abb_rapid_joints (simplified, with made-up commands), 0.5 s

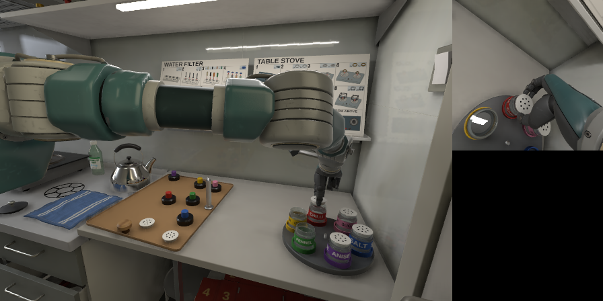R joints 85 78 -107 63 109 -35 -17, 537 -593 965, -3 1 -100, 100 -9 -3, 42, tips 16 16 124, 24 73 126, 6 72 124, -10 42 57, -22 41 52. Torso joints 786. Base. Camera -174 -502 1303, 92 29 -27, 31 -95 0
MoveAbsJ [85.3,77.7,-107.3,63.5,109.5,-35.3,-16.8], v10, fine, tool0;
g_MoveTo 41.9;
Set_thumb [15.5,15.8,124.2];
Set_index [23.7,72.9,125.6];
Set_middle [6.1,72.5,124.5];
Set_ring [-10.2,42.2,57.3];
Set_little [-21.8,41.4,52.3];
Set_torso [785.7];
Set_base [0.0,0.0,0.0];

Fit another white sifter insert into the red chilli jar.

MoveAbsJ [83.2,74.2,-106.1,57.6,113.6,-39.0,-20.2], v50, fine, tool0;
g_MoveTo 27.0;
Set_thumb [16.1,24.8,123.2];
Set_index [23.4,69.2,124.3];
Set_middle [6.1,68.0,123.1];
Set_ring [-10.3,42.4,57.0];
Set_little [-21.4,41.0,52.6];
Set_base [-0.1,-0.1,0.0];
